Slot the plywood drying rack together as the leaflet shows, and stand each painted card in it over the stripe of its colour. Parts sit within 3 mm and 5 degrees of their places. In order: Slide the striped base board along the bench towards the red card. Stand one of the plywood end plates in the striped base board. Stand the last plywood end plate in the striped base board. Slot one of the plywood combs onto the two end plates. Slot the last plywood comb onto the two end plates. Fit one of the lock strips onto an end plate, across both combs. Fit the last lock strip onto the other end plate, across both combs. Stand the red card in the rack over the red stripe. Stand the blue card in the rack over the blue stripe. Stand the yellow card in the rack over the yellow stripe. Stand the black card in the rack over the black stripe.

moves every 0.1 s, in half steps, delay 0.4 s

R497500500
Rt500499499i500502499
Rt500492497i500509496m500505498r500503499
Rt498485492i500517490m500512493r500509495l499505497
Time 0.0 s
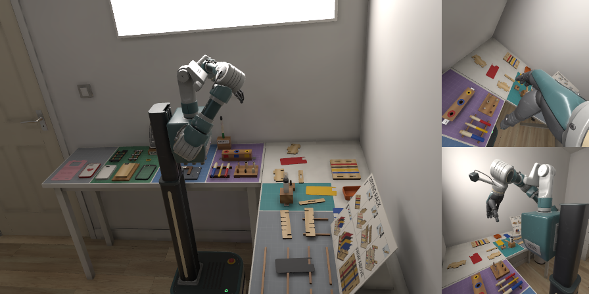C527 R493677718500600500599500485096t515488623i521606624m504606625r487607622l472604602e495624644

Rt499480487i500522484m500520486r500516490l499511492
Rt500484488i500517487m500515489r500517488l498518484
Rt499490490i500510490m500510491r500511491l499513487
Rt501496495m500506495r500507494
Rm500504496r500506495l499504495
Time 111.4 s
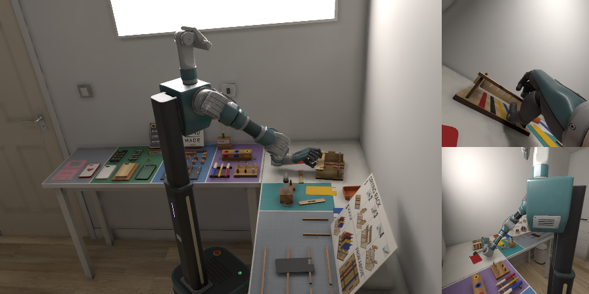C527 R599764694583550475548413487018t517522606i517568608m506544574r490540566l479539559e540708647

Rt500503500m500500501
Rt500503501i500496501r500500501l500500501
Rt500503500i500495500
Rt500503500i500495500
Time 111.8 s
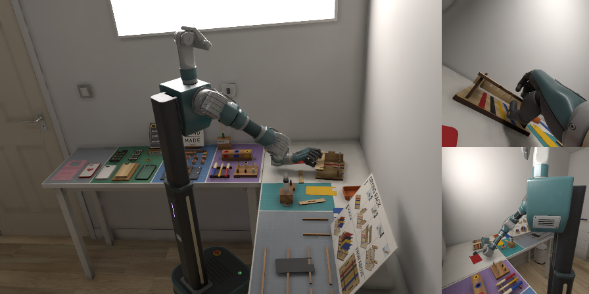C527 R599764694583550475548414487012t517528606i517565607m506544574r490540566l479539559e540708647

Rt500503500i500495500
Rt500504500i500495500
Rt500500499i500499499
Rt501505497i501494496m500500498r500500498l501500498
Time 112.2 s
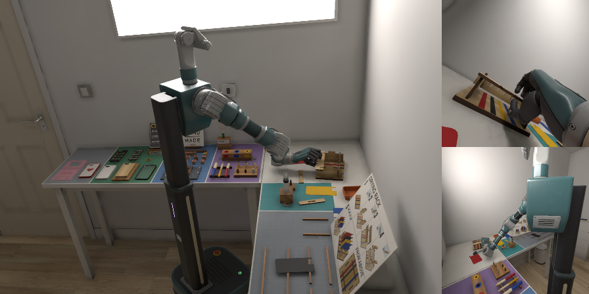C527 R599764694583550475548414487006t517531607i518560608m506543574r490540566l478539560e540708647

Rt501510494i502489493m500500497r500500497l501500497
Rt502513493i503487492m500500497
Rm500500497r500500497l501500497
R497498500t501512494i503486492m500500497r500500497
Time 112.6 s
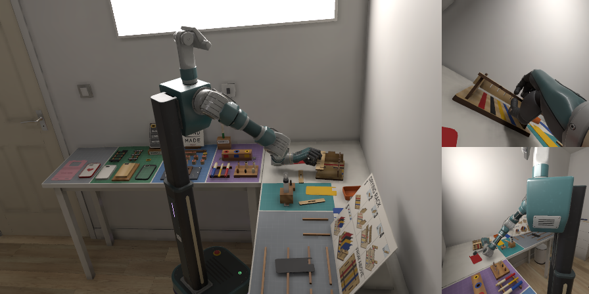C527 R599764694583550475548413487002t517533607i518557609m506543574r490540566l478539560e540708647

R497482500502498504500m500500497l501500497
R499460501505498513500m500500497r500500497
R501440501509498531500t501509496i503486491m500500497l500500498
R504428501514498546500t502510496i503486491m500500497r500501497l500500498e543434434
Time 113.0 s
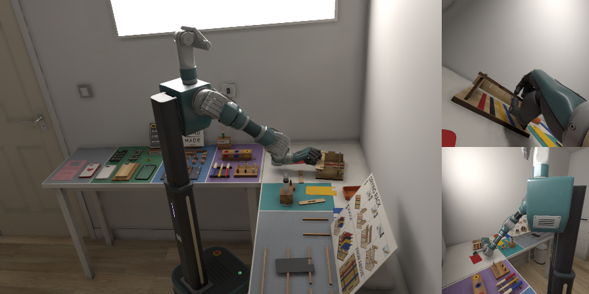C527 R599764694583550475548413487000t518535605i519556608m506544571r490540563l479539557e540708647

R507436501517496555500e537432434
R509456503519494556500m500500497r500501498l500501499e526442443
R509478503519494556500e517454450
R509490503519496556500e511462459
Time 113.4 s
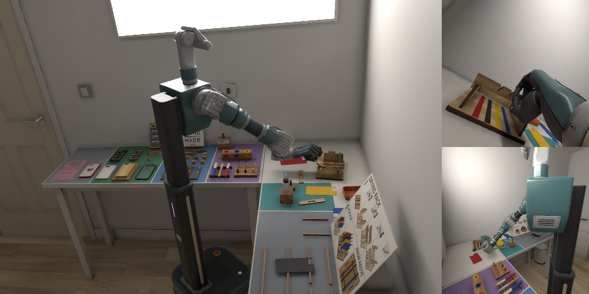C527 R600758694578559478557419485000t517537604i519554608m506544567r490540560l479539554e544703640

R509506503519496556500i503486490m500501499r500501499l500501499e507470466
R510518501519496556500e505476474
R510530501516496550500
R507532501513498539500r500501499l500501499
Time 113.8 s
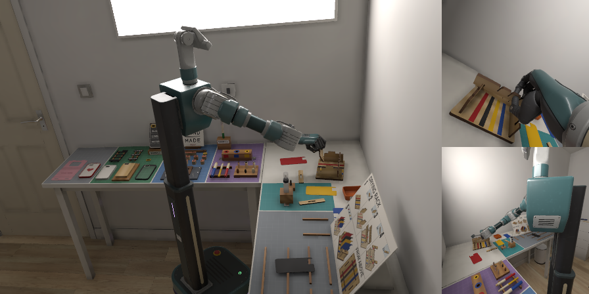C527 R601750695549586489584450478000t517537605i519554609m506544564r490541558l479540552e550691628

R503522500508498524500
hold
hold
R496498502
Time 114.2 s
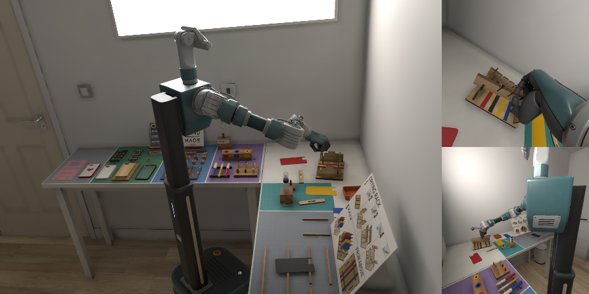C527 R602754695513599501596488476000t517537605i519554609m506545563r490542557l478541551e551686623

hold
hold
hold
R497500500497504497500
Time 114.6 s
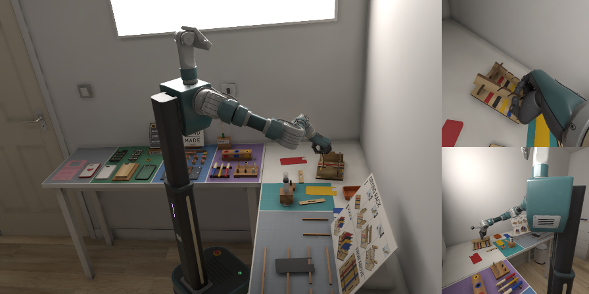C527 R602757695502600504597499477000t517537605i519554609m506545563r490542556l478542551e551686622

R497502500496510496500
R497504500494516492500t502510496i503486489
R497504500493520490500
R497504500493518493500
